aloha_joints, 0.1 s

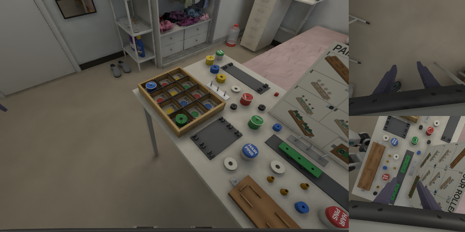R joints 76 96 -40 103 -71 116 145, 307 -488 312, 12 15 -98, 75 -66 0, 62. L joints 96 65 -107 47 -81 84 -134, 473 630 92, 0 0 -100, 90 -43 0, 62. Torso joints 305. Base. Head 0 52. Camera 145 0 507, 62 0 -79, 0 -100 0
[1.680, 1.139, -1.860, 0.827, -1.409, 1.464, -2.338, 0.48, 1.329, 1.683, -0.693, 1.791, -1.243, 2.030, 2.539, 0.49, 0.305, 0.000, 0.000, 0.000, 0.001, 0.907]

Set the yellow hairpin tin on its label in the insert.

[1.690, 1.140, -1.860, 0.829, -1.412, 1.473, -2.336, 0.48, 0.989, 1.816, -0.457, 1.661, -1.207, 1.961, 2.382, 0.49, 0.302, 0.000, 0.000, 0.000, 0.001, 0.906]
